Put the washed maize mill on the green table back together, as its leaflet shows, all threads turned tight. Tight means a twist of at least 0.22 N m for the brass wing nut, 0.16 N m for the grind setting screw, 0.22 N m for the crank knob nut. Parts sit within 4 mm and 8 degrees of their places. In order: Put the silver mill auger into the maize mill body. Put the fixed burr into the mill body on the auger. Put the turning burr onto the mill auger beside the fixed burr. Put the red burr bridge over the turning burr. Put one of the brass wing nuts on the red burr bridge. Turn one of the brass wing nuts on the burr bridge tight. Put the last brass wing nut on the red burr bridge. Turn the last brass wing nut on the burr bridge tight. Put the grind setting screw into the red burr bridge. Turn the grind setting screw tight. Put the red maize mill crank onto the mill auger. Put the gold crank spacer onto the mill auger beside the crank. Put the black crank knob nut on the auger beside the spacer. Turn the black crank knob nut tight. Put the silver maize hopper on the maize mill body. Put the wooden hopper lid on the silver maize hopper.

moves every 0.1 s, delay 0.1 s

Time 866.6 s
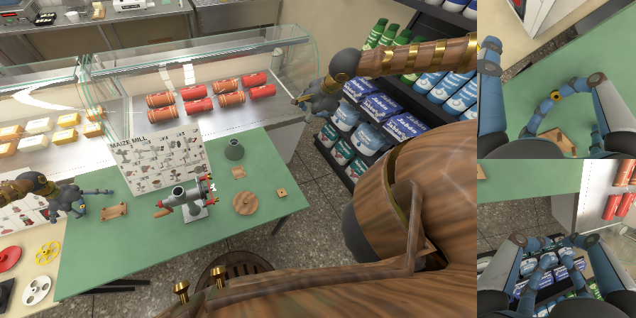C555 R570628404507591541548461578040t500470679i530500679m500529679r471500678e641526314 L297724333501600501444500583018t500520661i629500670m501482661r362500664e328592254

hold
Lm499505497r508500505
hold
hold
L500499498
L500497498
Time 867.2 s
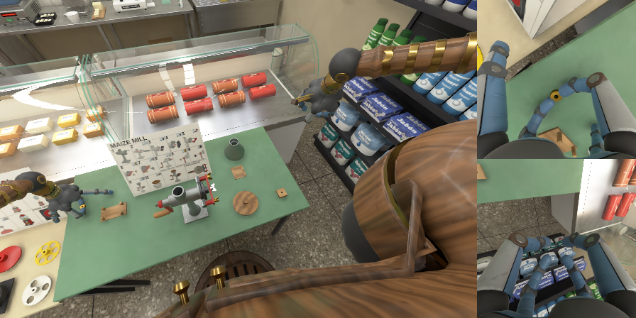C555 R570628404507591541548461578040t500470679i530500679m500529679r471500678e641526314 L297724333501600501444500583018t500519662i621500675m501481662r364500665e328592254

L499495498t500496498r508500505
L499493499r508500505
L500492499r508500505
L501493499r508500505
Lr508500504
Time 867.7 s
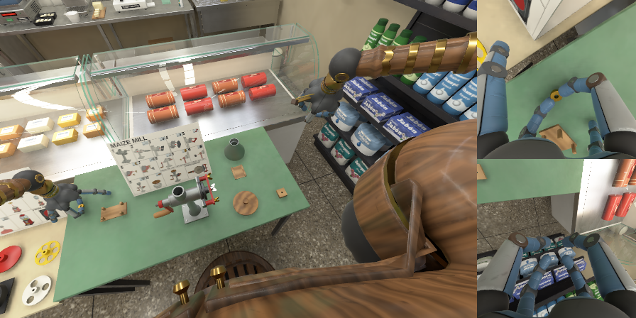C555 R570628404507591541548461578040t500470679i530500679m500529679r471500678e641526314 L296722332500600500444500583018t500519662i621500675m500481662r373500671e328589253

L501498500m500505497r508500504
Lr507500503
Lr504500502
hold
hold
L501499499
